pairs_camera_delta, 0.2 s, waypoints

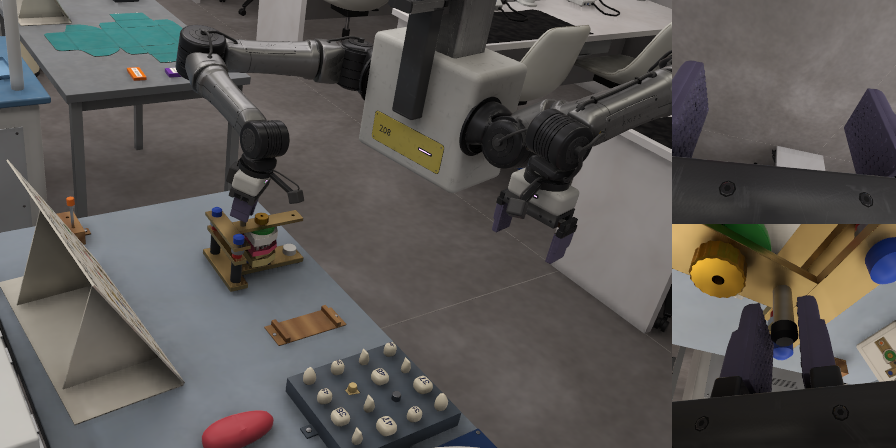R -191 -28 1546, -31 78 54, -26 48 -84, 20. L 308 21 1202, -13 84 52, -67 -46 58, 94. Base. Camera 948, 13 -85 -52

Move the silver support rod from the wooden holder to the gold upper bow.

R: position x=+0 y=+0 z=+0 rotation rx=+0.0 ry=-0.1 rz=+0.1 grip=+6 | L: position x=+0 y=+0 z=+0 | base forward=+0 left=+0 turn_left=+0.0
